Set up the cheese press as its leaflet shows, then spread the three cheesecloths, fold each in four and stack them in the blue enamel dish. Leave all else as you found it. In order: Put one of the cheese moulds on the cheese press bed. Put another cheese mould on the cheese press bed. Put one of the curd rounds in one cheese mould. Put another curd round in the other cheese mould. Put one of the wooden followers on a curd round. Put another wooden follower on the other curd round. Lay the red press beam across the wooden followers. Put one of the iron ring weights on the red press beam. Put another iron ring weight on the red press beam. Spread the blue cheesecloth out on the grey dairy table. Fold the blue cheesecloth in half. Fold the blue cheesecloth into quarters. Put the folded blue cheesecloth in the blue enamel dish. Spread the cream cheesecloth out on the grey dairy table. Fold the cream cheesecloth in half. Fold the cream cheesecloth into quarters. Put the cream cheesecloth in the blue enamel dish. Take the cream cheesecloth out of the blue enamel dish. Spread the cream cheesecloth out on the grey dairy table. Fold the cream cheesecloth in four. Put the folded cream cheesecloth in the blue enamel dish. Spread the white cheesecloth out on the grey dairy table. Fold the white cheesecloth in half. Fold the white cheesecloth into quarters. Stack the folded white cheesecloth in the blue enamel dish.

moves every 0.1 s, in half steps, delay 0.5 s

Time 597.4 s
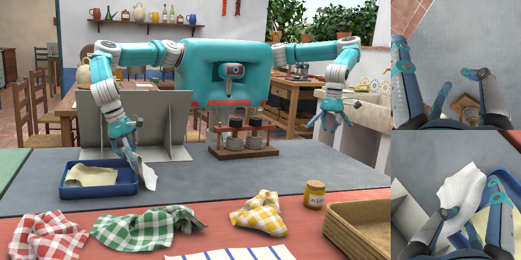C515 R452589499534594509409535479000t500502622i575500622m500515622r416500618e419517562 L632578561500600500523500403027t500521623i596500608m500480623r404500608e667502620

R470502497496500509500
R476502498496500507500
R482500498499500506500
hold
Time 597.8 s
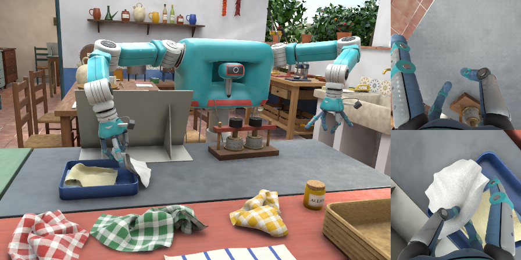C515 R443591497526596507406527477000t500503622i575500622m500515622r416500618e419517562 L632578561500600500523500403027t500521623i596500608m500480623r404500608e667502620

R498498501
hold
hold
hold
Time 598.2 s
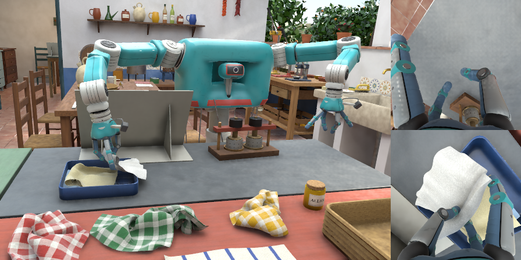C515 R438592496521598505405521477000t500503622i575500622m500515622r416500618e419517562 L632577561500600500523500403027t500521623i596500608m500480623r404500608e667502620

hold
hold
hold
hold
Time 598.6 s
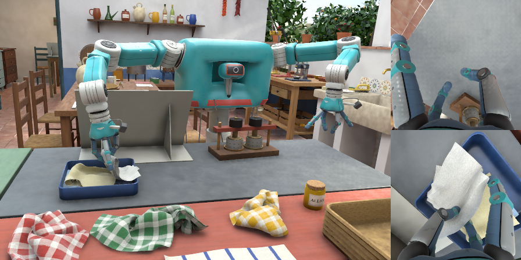C515 R437592496520598505405521477000t500503622i575500622m500515622r416500618e419517562 L632577561500600500523500403027t500521623i596500608m500480623r404500608e667502620

R494498499500500502500
R486500497499500506500
R480502497498500510500
R474502498497500512500
R472504495497500512500
R472504495497500512500
R474504496497500512500
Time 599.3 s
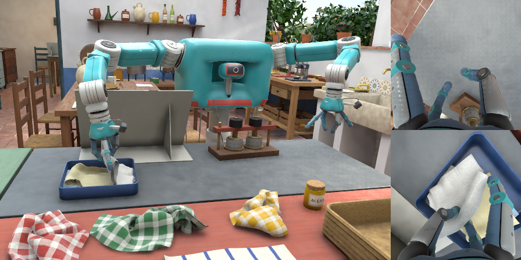C515 R437592496519598505405520477000t500503622i575500622m500515622r416500618e420517562 L632578561500600500523500403027t500521623i596500608m500480623r404500608e667502620

R472504495495500513500e503492495
R474506496495500513500e503494495
R474506496497500514500
R474510498497500514500
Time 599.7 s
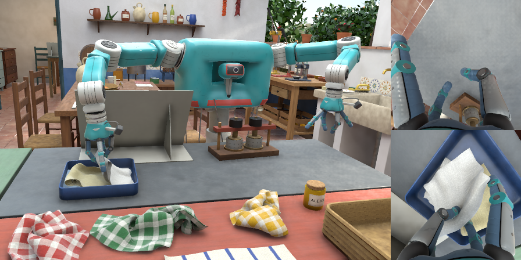C515 R431593494511599503403511477000t500503622i575500622m500515622r416500618e420518562 L632577561500600500523500403027t500521623i596500608m500480623r404500608e667502620

R474510496497500514500
R476512498497498514500
R478512497497498514500
R478512497497500512500
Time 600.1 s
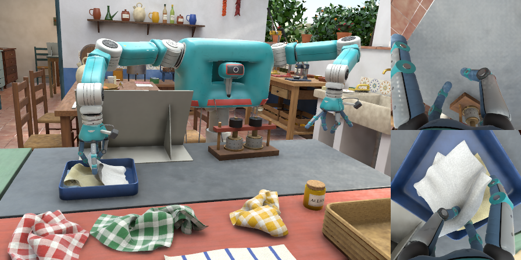C515 R425595493502600500403502477000t500503621i575500622m500515622r416500618e421517561 L632578561500600500523500403027t500521623i596500608m500480623r404500608e667503620

R480512497497500512500
R486508499498500510500
R492504500499500506500
R494500501
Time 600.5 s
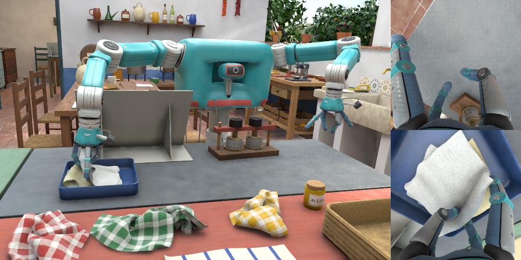C515 R420598492492600498403491476000t500503621i575500622m500515622r416500618e421518560 L632577561500600500523500403027t500521623i596500608m500480623r404500608e667503620

hold
hold
R500498502
hold
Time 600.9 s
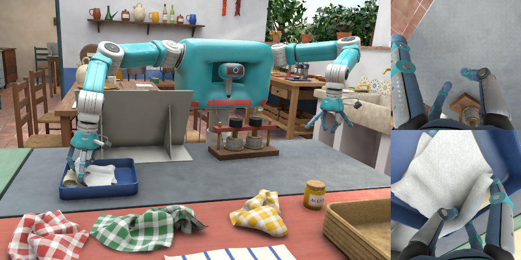C515 R416601491484599497404484477000t500503621i575500622m500515622r416500618e422519560 L632578561500600500523500403027t500521623i596500608m500480623r404500608e667503620

R500498502500504502500
R498498501498508501500
R498498500498514500500
R496496501500516500500
R498498501500516502500
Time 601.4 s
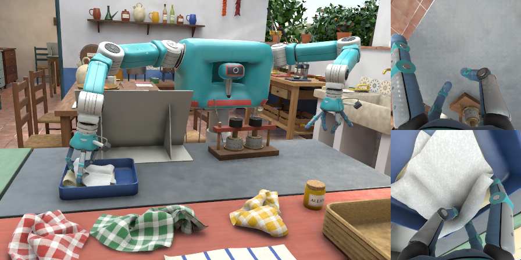C515 R415601491483599496404483477000t500503621i575500622m500515622r416500618e422520560 L632578561500600500523500403027t500521623i596500608m500480623r404500608e667503620

R498498501498516501500
R498498501498516501500
R496498499500516502500
R498498500500512502500
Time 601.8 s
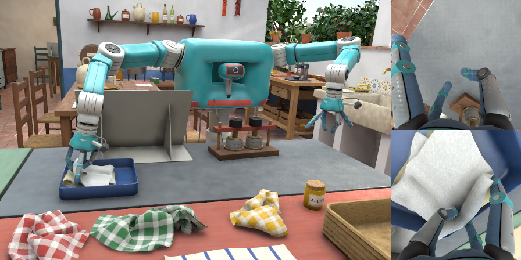C515 R415601491483598497403482486000t500503621i575500622m500515622r416500618e423520559 L632578561500600500523500403027t500521623i596500608m500480623r404500608e667503620

R498496500500508500500
R498496501
hold
hold
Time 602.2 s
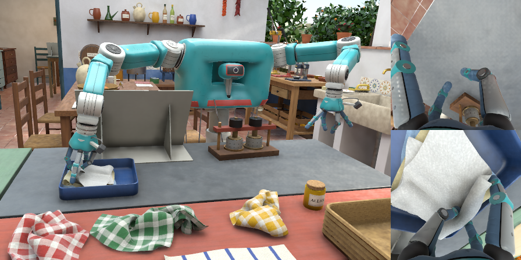C515 R414601491481598499402481497000t500503621i575500622m500515622r416500618e424520559 L632577561500600500523500403027t500521623i596500608m500480623r404500608e667503620

hold
Rt500504494m500493497
Rt500490500m500505501
Rt500490500
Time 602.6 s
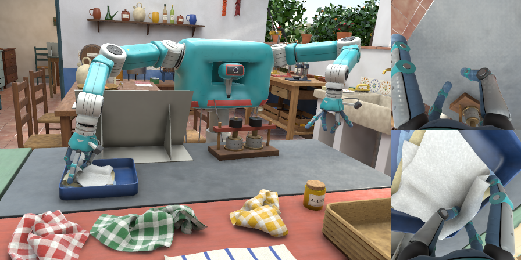C515 R414601491481598500402481501000t500503621i575500622m500515622r416500618e424521558 L632578561500600500523500403027t500521623i596500608m500480623r404500608e667503620

Rt500488501
Rt500484502
Rt500487502
hold
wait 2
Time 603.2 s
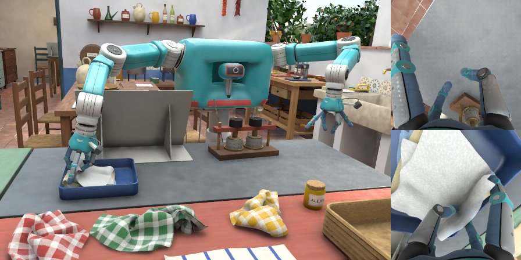C515 R414601491481598500402481501010t500494621i575500622m500518622r416500618e424521558 L632578561500600500523500403027t500521623i596500608m500480623r404500608e667503620

R496492501
R491486502500500502500
R487478501499500504500
R487472501
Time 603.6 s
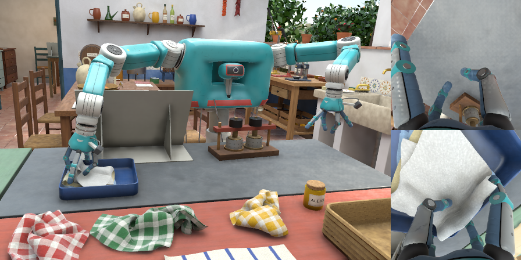C515 R414601491481598500402481501026t500480623i575500622m500520623r416500618e424521558 L632578561500600500523500403027t500521623i596500608m500480623r404500608e667503620

R490470500499500504500
R492470500499500504500
R494468501499500504500
R496468501
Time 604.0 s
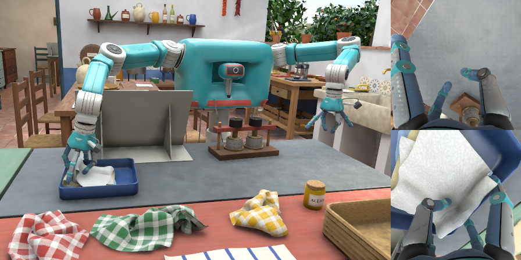C515 R412599491480598499402480501026t500480623i575500622m500520623r416500618e424520559 L632578561500600500523500403027t500521623i596500608m500480623r404500608e667503620

R503470503500498500500
R509470504501498496500
R515472506501496494500
R519476507500494492500
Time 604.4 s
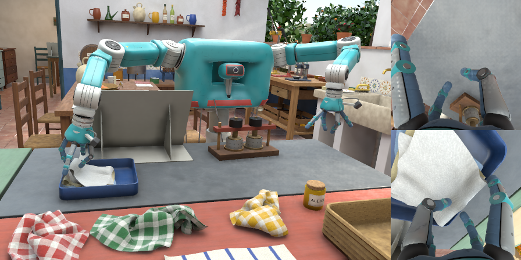C515 R411593491477597499403477501026t500480623i575500622m500520623r416500618e422516560 L632578561500600500523500403027t500521623i596500608m500480623r404500608e667503620

R519478507500496492500
R521478507500496492500
R521478507502496492500
R519476505502496492500
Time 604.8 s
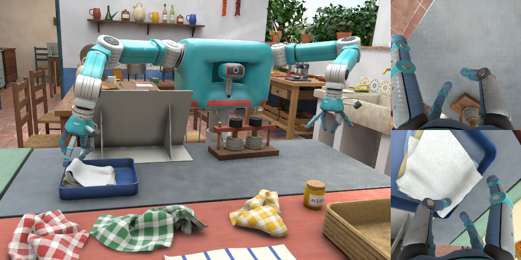C515 R412587491479598499402479499026t500480623i575500622m500520623r416500618e421513561 L632578561500600500523500403027t500521623i596500608m500480623r404500608e667503620

R521478505500494492500
R521478507500496492500
R519478507501496494500
R515480506501496494500
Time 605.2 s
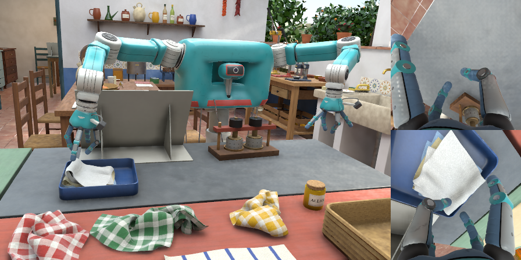C515 R417583492485599499401485496026t500480623i575500622m500520623r416500618e419510563 L632578561500600500523500403027t500521623i596500608m500480623r404500608e667503620

R514486503
R509490504499498496500
R503492503
hold
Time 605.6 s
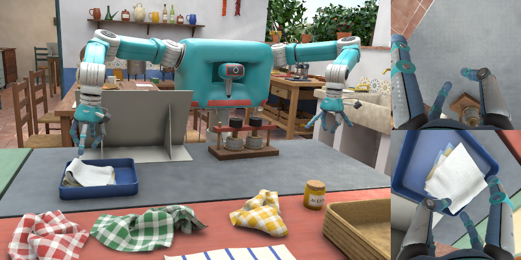C515 R421579493490600499401490492026t500480623i575500622m500520623r416500618e418508564 L632577561500600500523500403027t500521623i596500608m500480623r404500608e667503620

hold
hold
R511498505
R525496508500500498500
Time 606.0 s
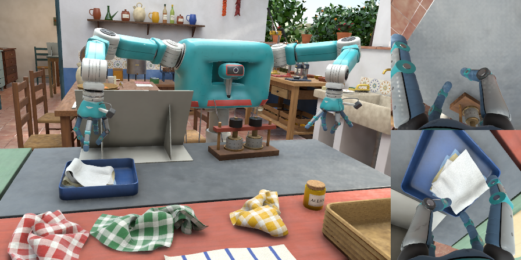C515 R424577494493600498401493490026t500480623i575500622m500520623r416500618e417507565 L632578561500600500523500403027t500521623i596500608m500480623r404500608e667503620

R538494511
R546494513500500498500
R550494514500500498500
R550494514
R550494514501500496500
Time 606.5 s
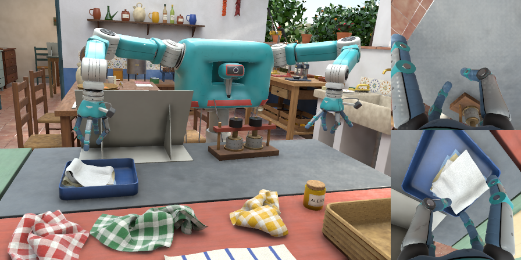C515 R425577494493600498401493490026t500480623i575500622m500520623r416500618e417507565 L632577561500600500523500403027t500521623i596500608m500480623r404500608e667503620

R550494514
R550494516e508492494
R550494516500500498500e507490496
R550494514501500496500
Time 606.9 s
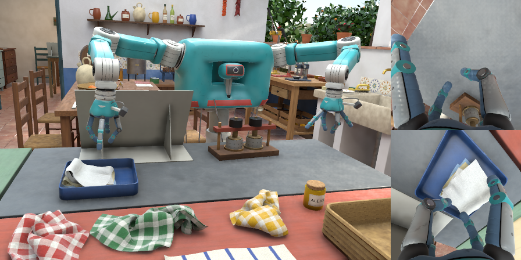C515 R435576497495600499401495490026t500480623i575500622m500520623r416500618e418506565 L632578561500600500523500403027t500521623i596500608m500480623r404500608e667503620

R550496514
R550496514500500498500
R550494514500500498500
R544494513501500496500
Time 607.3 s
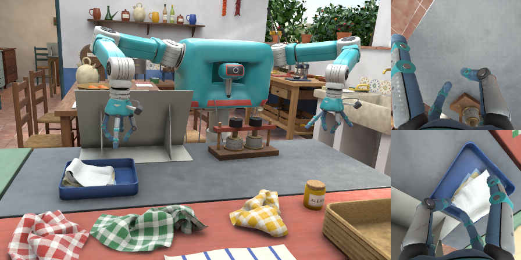C515 R446575499496600499401496490026t500480623i575500622m500520623r416500618e419504564 L632578561500600500523500403027t500521623i596500608m500480623r404500608e667503620

R538494511
R531496510
R523496508
R511496505
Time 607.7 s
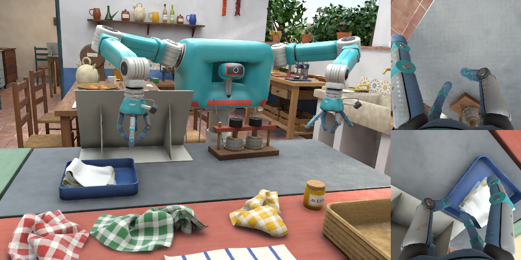C515 R457575502498600500400498490026t500480623i575500622m500520623r416500618e421504562 L632578561500600500523500403027t500521623i596500608m500480623r404500608e667503620

R503496503
hold
hold
R492502500t500505500i521500487m500496500r488500490
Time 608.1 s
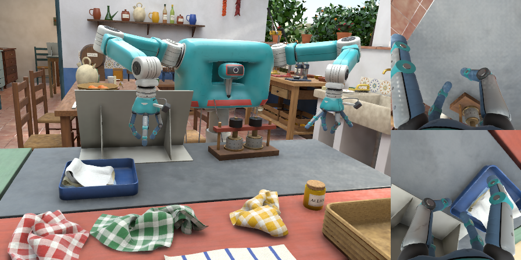C515 R465574504499600500400499490026t500480623i575500622m500520623r416500618e423504560 L632578561500600500523500403027t500521623i596500608m500480623r404500608e667503620

R484506496500502500500
R475508494500504500500t500505500
R469510492500504500500t500505500m500496500
R467512492500504500500t500505500m500496500
R467512492t500505500m500496500
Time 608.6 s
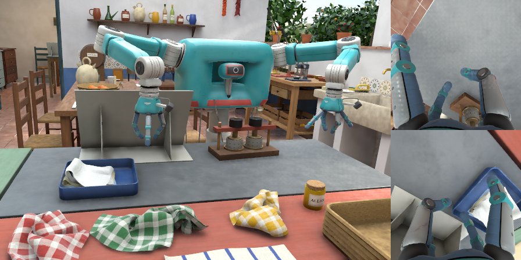C515 R466574504500600500400500490026t500480623i576500622m500520623r416500618e423504560 L632578561500600500523500403027t500521623i596500608m500480623r404500608e667503620

R467512490498504500500t500505500m500496500
R469512490498504500500t500505500m500496500
R469512492500504500500t500505500m500495500
R469514492t500505500m500495500
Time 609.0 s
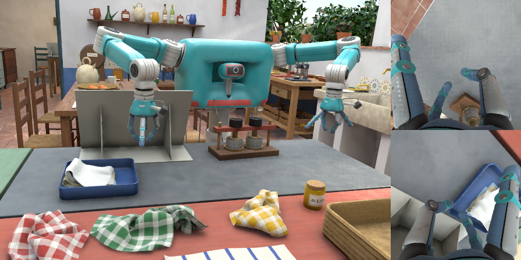C515 R461577503500600501400500493015t500487623i596500609m500515623r408500612e422506561 L632578561500600500523500403027t500521623i596500608m500480623r404500608e667503620

R469514490500504500500t500504500m500495500
R469512490m500495500
R469512492500504500500
R467512492500504500500t500509495i499500500m500488493r497500497
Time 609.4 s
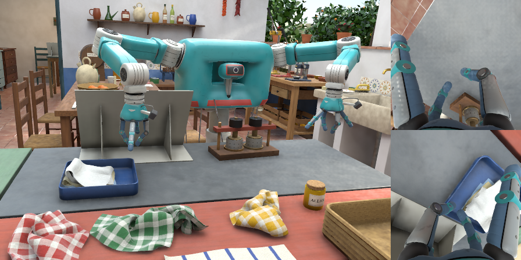C515 R454580500500600500400500495005t500493623i596500609m500511623r408500612e420507562 L632578561500600500523500403027t500521623i596500608m500480623r404500608e667503620

R467512492500504500500t500512492i495500504m500483489r501500501
R469512492500504500500t500505497i495500504m500494496r504500503
R469514490500504500500t500504498i495500504r503500502
R471516491498504500500t500503498i495500504m500495497r501500501
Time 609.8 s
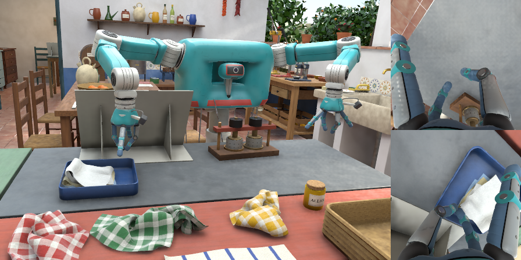C515 R447584498500600500400500498000t500496624i596500609m500507624r408500612e420509562 L632578561500600500523500403027t500521623i596500608m500480623r404500608e667503620

R473520493i495500504r501500500
R475522494i496500503
R477524494m500495497r501500500e508510492
R479526495t500503498i499500500r502500501
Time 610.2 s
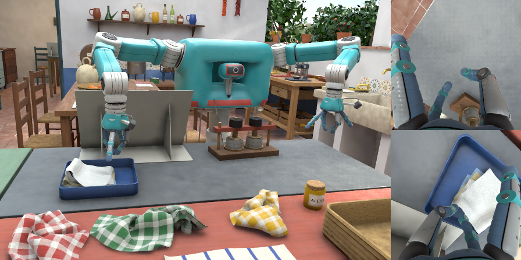C515 R440587496500600501400500501000t500497623i592500612m500506623r411500614e420511562 L632578561500600500523500403027t500521623i596500608m500480623r404500608e667503620

R482526498r501500501
R484530498
R486530499
R490532500
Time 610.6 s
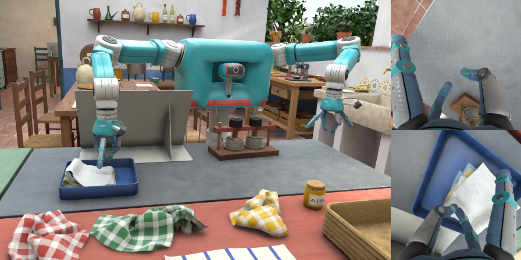C515 R435592494500600500400500502000t500497623i587500616m500506623r413500615e421514561 L632577561500600500523500403027t500521623i596500608m500480623r404500608e667502620

R494530501t500503498m500496498
R498526500
R500520502t500515491i501500500m500481487
R500514502t500525481i499500501m500468472r502500501
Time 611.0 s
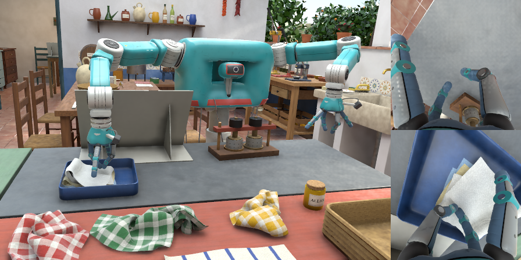C515 R431599493500600500400500502000t500496623i586500616m500506623r413500616e422518560 L632578561500600500523500403027t500521623i596500608m500480623r404500608e667502620

Rt500528476i495500503m500464463r504500502
Rr505500503
R500504502502500500500t500527476i494500503r506500503
Ri494500503r506500503
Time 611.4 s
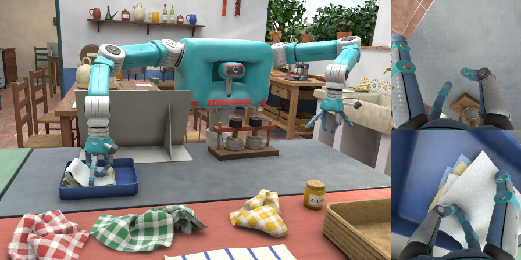C515 R430605493500600500400500502000t500496623i586500616m500506623r414500616e424522559 L632578561500600500523500403027t500521623i596500608m500480623r404500608e667502620

Ri495500503m500463463r506500503
Ri496500502
Ri497500502
hold
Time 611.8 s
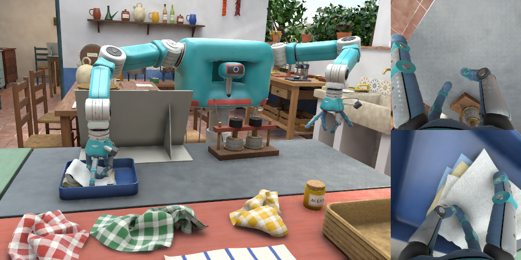C515 R430606493500600500400500503000t500499622i583500618m500505622r417500618e424523559 L632577561500600500523500403027t500521623i596500608m500480623r404500608e667502620

Ri498500501
hold
hold
hold
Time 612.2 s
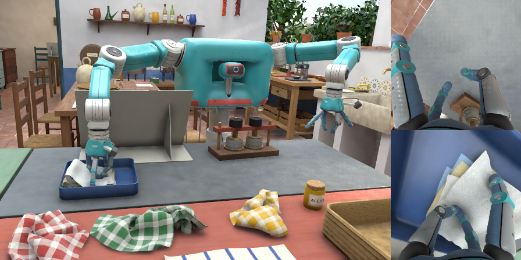C515 R430606493500600500400500503000t500499622i577500621m500505622r424500621e424523558 L632578561500600500523500403027t500521623i596500608m500480623r404500608e667502620

R501504502r501500500
R505504503
R509504506
R509504506
R509504504
R509504504
R511504505t500527477
R509504504
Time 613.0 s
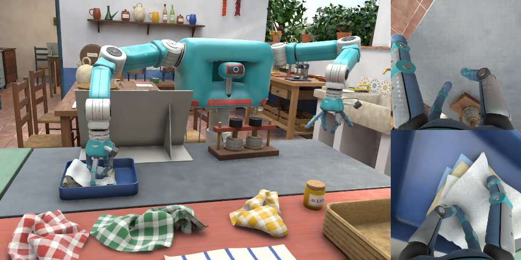C515 R430606493500600500400500503000t500499622i575500622m500506622r425500622e424522559 L632577561500600500523500403027t500521623i596500608m500480623r404500608e667502620

R507504504
hold
Rt500527476
hold
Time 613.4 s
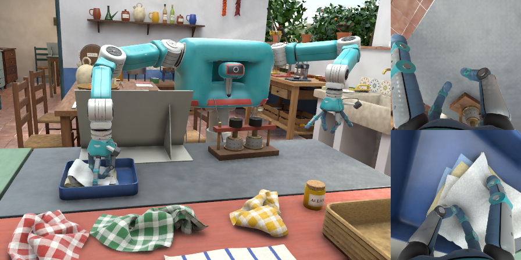C515 R432606493500600500400500503000t500499622i575500622m500506622r425500622e424522559 L632577561500600500523500403027t500521623i596500608m500480623r404500608e667502620

hold
R503504503
R507504504
R511504505
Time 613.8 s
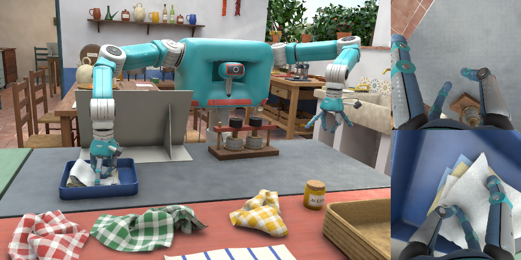C515 R433606493500600500400500503000t500499622i575500622m500506622r425500622e424522559 L632577561500600500523500403027t500521623i596500608m500480623r404500608e667502620

R511504507
R511504507
R511504505
R509504504
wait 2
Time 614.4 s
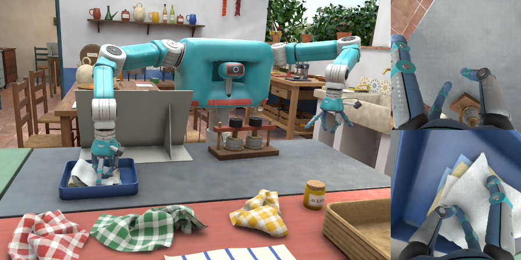C515 R435606494500600500400500503000t500499622i575500622m500506622r425500622e424522559 L632577561500600500523500403027t500521623i596500608m500480623r404500608e667502620

hold
R503498505
R503492505
R501484502500500500500
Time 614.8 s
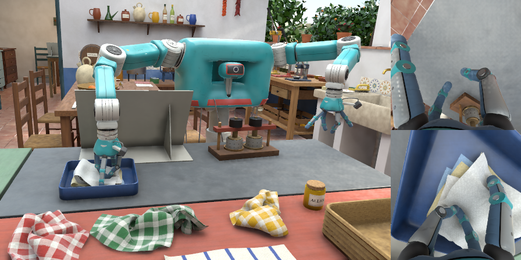C515 R436606494500600500400500503000t500499622i575500622m500506622r425500622e424521558 L632577561500600500523500403027t500521623i596500608m500480623r404500608e667502620

R500476502
R500470502
R500472500m500462462
R500474500
R500478502
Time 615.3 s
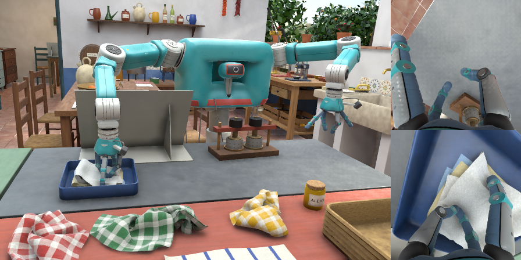C515 R436605494500600500400500502000t500500622i575500622m500506623r425500622e424520559 L632578561500600500523500403027t500521623i596500608m500480623r404500608e667502620

R500482502t500525477
R500486502
Rt500520482i495500502m500467471r504500502
Rt500514488i494500502m500475480r506500502
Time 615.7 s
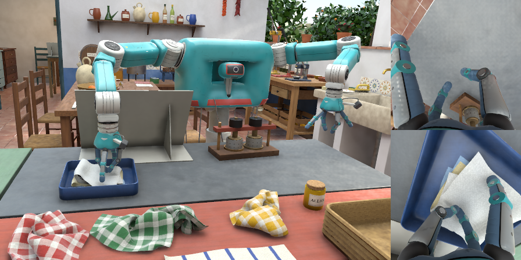C515 R436599494500600500400500503000t500500622i575500622m500506623r425500622e422517560 L632577561500600500523500403027t500521623i596500608m500480623r404500608e667502620

Rt500508494i494500502m500484489r506500502
Rt500501498i494500502m500494496r506500502
R500496502t500499499i499500500m500498498r501500501
R498486501t500492501i507500497m500506501r494500498
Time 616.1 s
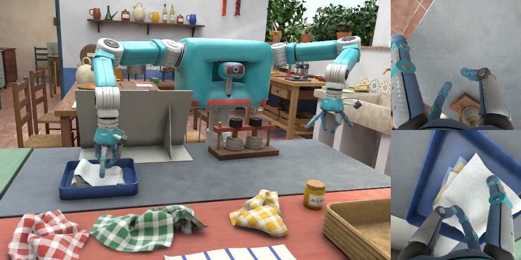C515 R436597494500600500400500503000t500500621i575500622m500506623r426500622e422516560 L632577561500600500523500403027t500521623i596500608m500480623r404500608e667502620

R496476501t500479502i517500493m500519502r480500491
R494464501500498500500t500476501i520500490m500527502r476500487
R493458502500496500500t500476500m500524501r486500492
R493454502t500486499i510500493m500514499r491500493
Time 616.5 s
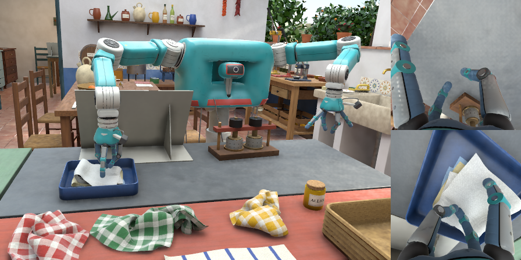C515 R436597494500600500400500503000t500496622i568500625m500506622r432500624e422516560 L632577561500600500523500403027t500521623i596500608m500480623r404500608e667502620

R491454502500498500500t500494499i510500492m500506499r493500494
R491452502500496500500t500499500
R492454500
R493458502500498500500m500499500
